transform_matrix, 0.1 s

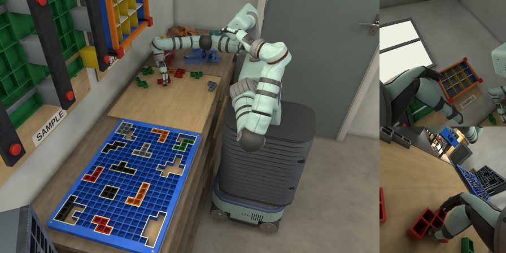R 601 -77 31, 0 0 -100, -52 86 0, 49, tips 13 8 104, 18 69 106, 3 70 105. L 197 266 474, 65 -49 -58, -63 7 -77, 81, tips 13 10 103, 18 -89 104, 3 -90 105. Base. Camera 51 1308 954, 21 -73 -65, -96 -29 2
right matrix: -0.857 -0.516 -0.004 0.601 -0.516 0.857 -0.001 -0.077 0.004 0.001 -1.000 0.031; gripper: 0.049; thumb: 0.013 0.008 0.104; index: 0.018 0.069 0.106; middle: 0.003 0.070 0.105
left matrix: -0.417 -0.630 0.655 0.197 -0.871 0.072 -0.485 0.266 0.258 -0.773 -0.579 0.474; gripper: 0.081; thumb: 0.013 0.010 0.103; index: 0.018 -0.089 0.104; middle: 0.003 -0.090 0.105
base: 0.000 0.000 0.000

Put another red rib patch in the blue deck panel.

right gripper: 0.033; thumb: 0.013 0.017 0.104; index: 0.018 0.066 0.106; middle: 0.003 0.066 0.105
